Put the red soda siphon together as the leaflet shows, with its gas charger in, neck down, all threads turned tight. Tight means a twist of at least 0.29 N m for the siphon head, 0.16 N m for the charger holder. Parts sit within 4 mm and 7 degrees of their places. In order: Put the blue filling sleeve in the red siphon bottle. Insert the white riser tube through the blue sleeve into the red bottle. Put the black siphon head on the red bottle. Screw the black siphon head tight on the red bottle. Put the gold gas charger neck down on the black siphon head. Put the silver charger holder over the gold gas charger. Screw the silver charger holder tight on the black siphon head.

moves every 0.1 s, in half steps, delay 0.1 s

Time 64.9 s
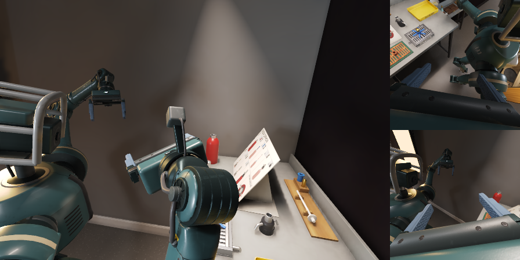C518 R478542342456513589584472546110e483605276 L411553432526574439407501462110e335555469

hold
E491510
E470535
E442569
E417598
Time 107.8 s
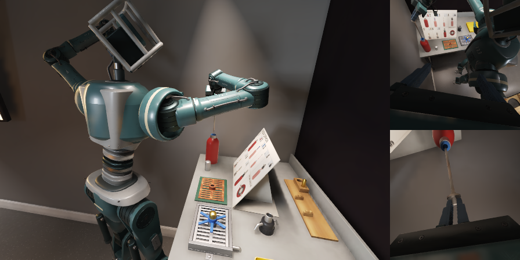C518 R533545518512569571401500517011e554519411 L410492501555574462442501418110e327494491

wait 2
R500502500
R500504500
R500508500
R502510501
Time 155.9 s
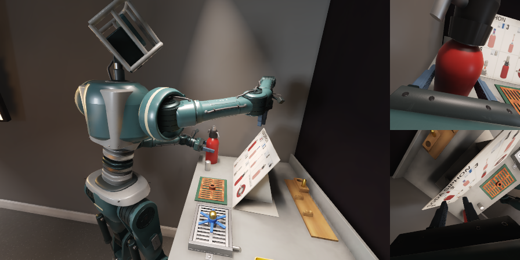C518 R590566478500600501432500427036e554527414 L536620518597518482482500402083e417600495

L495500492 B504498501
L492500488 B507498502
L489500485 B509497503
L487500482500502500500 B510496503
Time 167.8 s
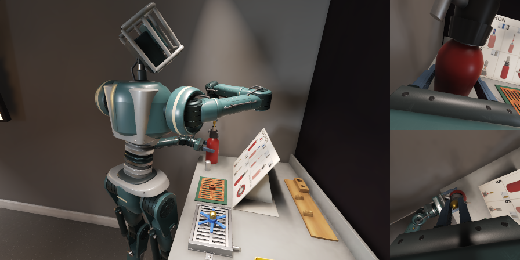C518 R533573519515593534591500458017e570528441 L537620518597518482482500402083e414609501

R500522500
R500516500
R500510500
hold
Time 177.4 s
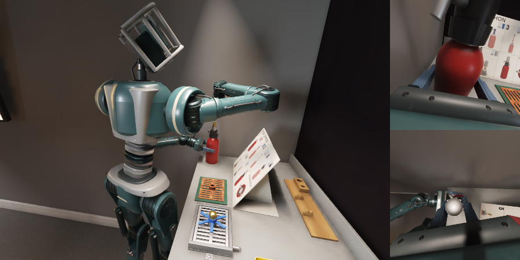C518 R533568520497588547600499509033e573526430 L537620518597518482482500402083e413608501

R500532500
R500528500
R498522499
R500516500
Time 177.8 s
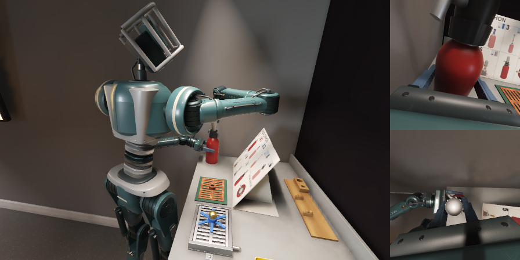C518 R533576520497588547600499508033e573529430 L537620518597518482482500402083e413608501

R501510498
R501506498
R500506500
hold
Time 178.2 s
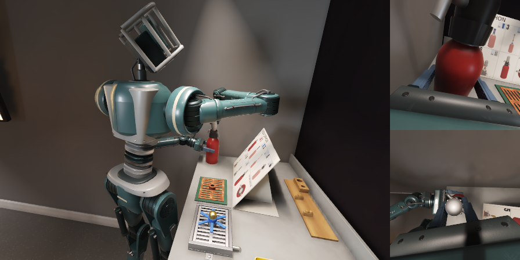C518 R533577520496588547600500508033e573530430 L537620518597518482482500402083e413608501

hold
hold
R500500500500500500500
hold
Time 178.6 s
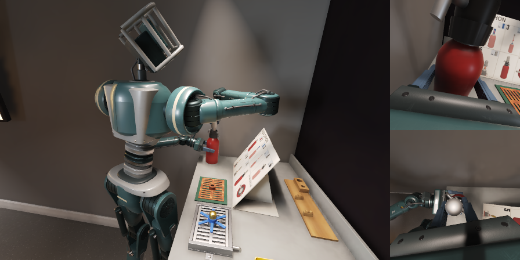C518 R533577520496588547600500508033e573530430 L537620518597518482482500402083e413608501

hold
hold
R500502500500500500511
hold
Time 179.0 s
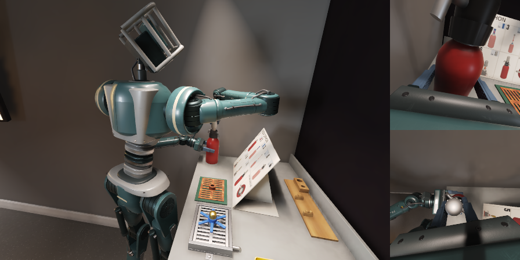C518 R533577520496588547600500508035e573530430 L537620518597518482482500402083e413608501

R500504500
hold
R500500500
R500498500
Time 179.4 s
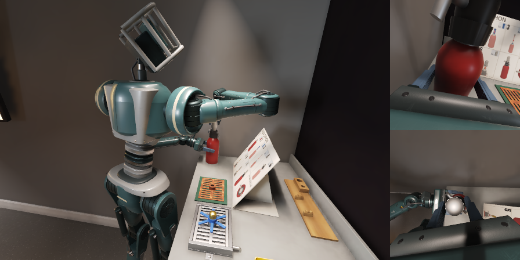C518 R533578520496588547600500508044e573530430 L537620518597518482482499402083e413608501

R500496500
R500496500
hold
R500498500
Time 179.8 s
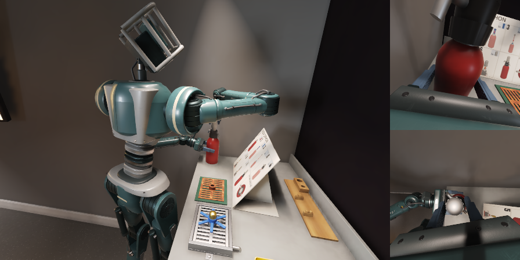C518 R533578520496588547600500508044e573530430 L537620518597518482482499402083e413608501

R500498500498498499500
R500498500492498499500
R499500497486500498500
R501502498477502499500
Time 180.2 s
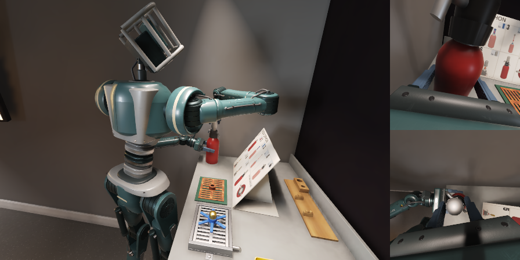C518 R533577520496589545600500509044e573530431 L537620518597518482482500402083e413608501

R502502496468500497500
R500500496465500496500
R499500493465500496500
R501498494465500496500
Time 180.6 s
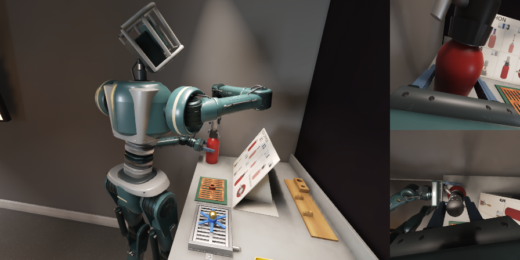C518 R533577519498598521600500509044e570527440 L537620518597518482482499402083e413608501

R502498494468500497500
R500500496478500499500
R499500497487500499500
hold
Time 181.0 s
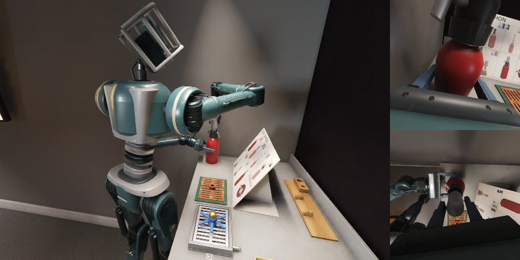C518 R533577518499600501600500509044e565524449 L537620518597518482482500402083e413608501

hold
hold
R500500500500456500500
R500500500500412500500
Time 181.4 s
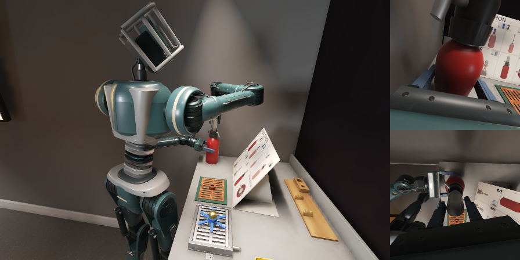C518 R533577518500600500599500514044e565524450 L537620518597518482482499402083e413608501

R500500500500396500500
R500500500498394499500e499502502
R500500500498394499500
R499500502500394500500
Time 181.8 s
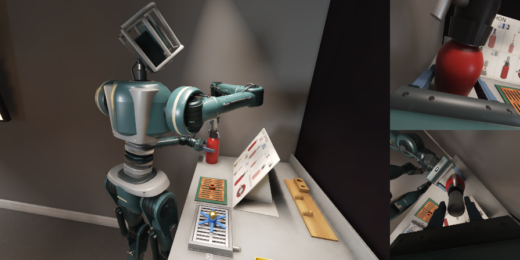C518 R533577518500600500561500579044e565525450 L537620518597518482482499402083e413608501

R500500500499394502500
R500500500499394502500
R500500500500394500500
R500500500500392500500
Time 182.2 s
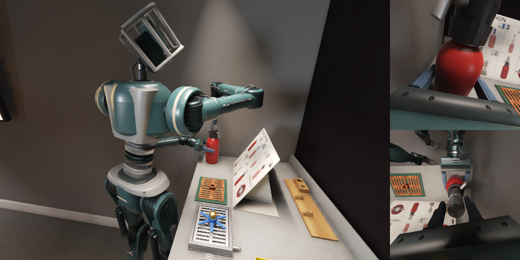C518 R533577518500600500485500599044e565527450 L537620518597518482482499402083e413608501

R500500500498392499500e499500502
R500500500498394499500
R500500500500394500500
R500502500499394502500
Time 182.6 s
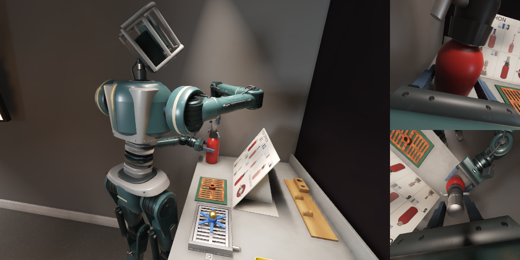C518 R533577518500600500418500558044e565528451 L537620518597518482482500402083e414608501

R500500500500394500500
R500500500500402500500
R500500500500438500500
hold
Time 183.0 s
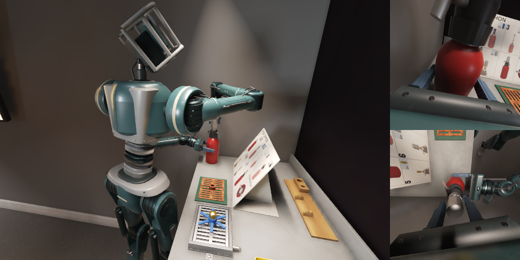C518 R533577518500600500401500488044e565530451 L537620518597518482482500402083e413608501

hold
R498500499498500499483
hold
hold
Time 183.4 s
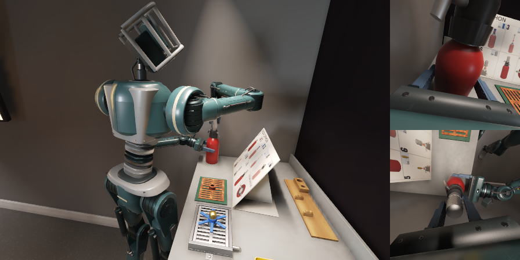C518 R533577518500600499401500484037e565530451 L537620518597518482482500402083e413608501

R500500500
hold
R500502500502500501492
R500506500500508500500
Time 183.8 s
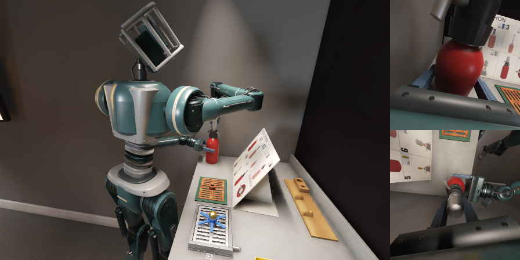C518 R533577518500600499401500484033e565530451 L537620518597518482482500402083e413608501

R500506500500546500500
R500506500500586500500e502494496
R500506500500606500500
R500506500501610498500
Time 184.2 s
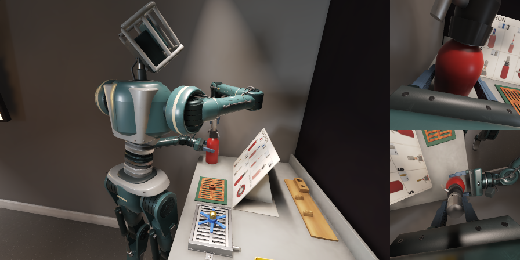C518 R533577518500600500403500526033e565529451 L537620518597518482482500402083e414608501

R500506500501610498500
R500506500501610498500
R501506498500610500500e498488499
R501506498500610500500
